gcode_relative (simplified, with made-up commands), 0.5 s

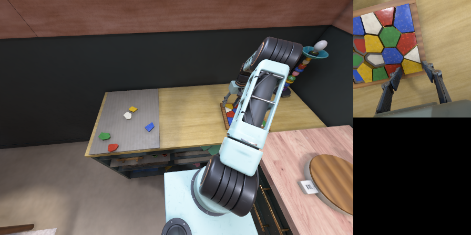R 552 -311 871, 0 1 -100, 8 100 1, 68. Base. Head -6 54. Camera -8 128 1541, 58 -6 -81, -10 -100 0

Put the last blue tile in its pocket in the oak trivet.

G91 G1 X-3.2 Y16.6 Z23.3 A-0.2 B-0.1 C0.5 S68.0
